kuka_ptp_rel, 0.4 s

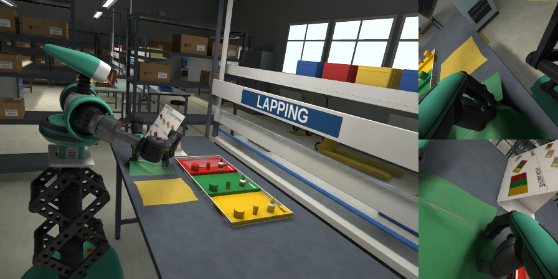R joints 73 38 -80 95 91 -55 -32, 477 -14 872, 0 0 -100, 14 99 0, 43, tips 15 18 125, 23 76 126, 7 76 126, -10 40 66, -21 39 60. L joints 48 42 -58 128 76 -74 -26, 298 0 905, -1 0 -100, 15 99 0, 0, tips 16 -38 123, 24 -51 125, 5 -47 125, -10 -43 56, -22 -42 51. Torso joints 263. Base. Camera -117 -1492 1491, 49 83 -27, 87 -48 11

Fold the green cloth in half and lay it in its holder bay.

R: PTP_REL {A1 -0.34, A2 -0.08, A3 -0.09, A4 -0.25, A5 -0.15, A6 0.27, A7 -0.27}
R: GRIP(43.1)
